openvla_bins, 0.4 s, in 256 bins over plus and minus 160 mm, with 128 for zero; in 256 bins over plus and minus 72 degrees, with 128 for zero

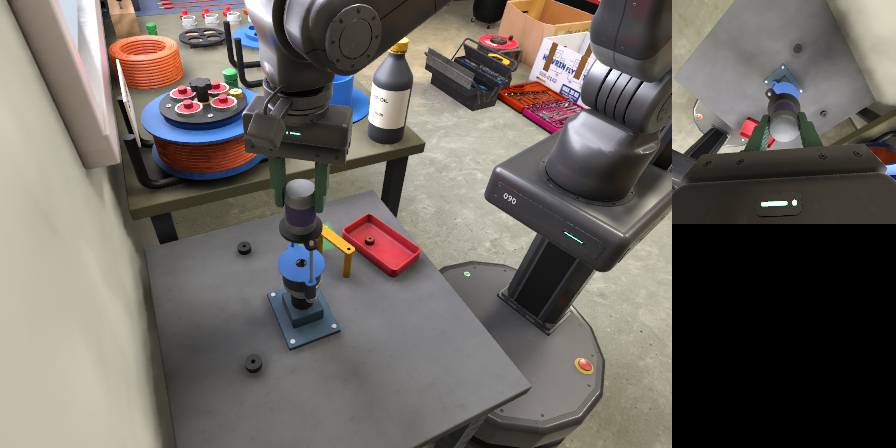R -44 -32 510, -4 73 69, -99 -15 9, 39. Base. Camera 1265, 4 -73 -69

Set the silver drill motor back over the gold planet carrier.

126 157 154 128 128 128 1 128 128 128
